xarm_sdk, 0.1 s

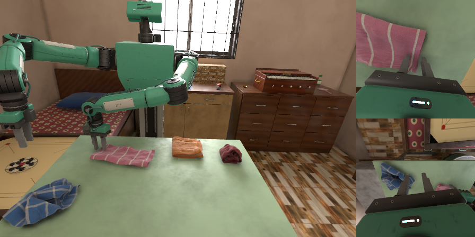R 677 -340 955, 1 0 -100, -98 -18 -1, 34. L 466 -178 802, 1 4 -100, -18 -98 -5, 32. Base. Camera 1265 176 1320, -92 2 -40, 0 100 4
right.set_servo_cartesian([677.0, -339.5, 955.1, -179.5, 0.1, -79.6])
right.set_gripper_position(263)
left.set_servo_cartesian([466.4, -177.6, 802.3, -177.4, -0.2, -10.3])
left.set_gripper_position(245)
base.move(0.0, 0.0, 0.0)

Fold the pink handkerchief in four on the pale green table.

right.set_servo_cartesian([677.0, -339.7, 955.0, -179.5, 0.1, -79.6])
left.set_servo_cartesian([466.9, -177.0, 791.7, -177.3, -0.2, -10.1])
base.move(0.0, -0.1, 0.0)
